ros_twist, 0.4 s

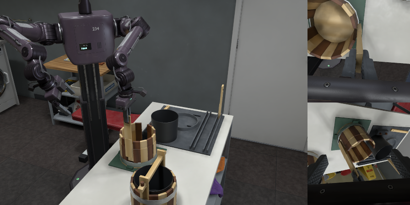R 538 -187 1216, -18 54 -82, -86 32 40, 110. L 615 52 1118, 0 0 -100, 72 -69 0, 9. Base. Camera 1727 -248 1778, -83 32 -45, 37 93 -1

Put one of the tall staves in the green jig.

right_twist: {linear: {x: 0.000, y: 0.000, z: 0.000}, angular: {x: 0.00, y: 0.00, z: 0.00}}
right_gripper: {position: 0.110}
left_twist: {linear: {x: -0.009, y: 0.007, z: -0.074}, angular: {x: 0.00, y: 0.00, z: 0.00}}
left_gripper: {position: 0.000}
cmd_vel: {linear: {x: 0.000, y: 0.000}, angular: {z: 0.000}}
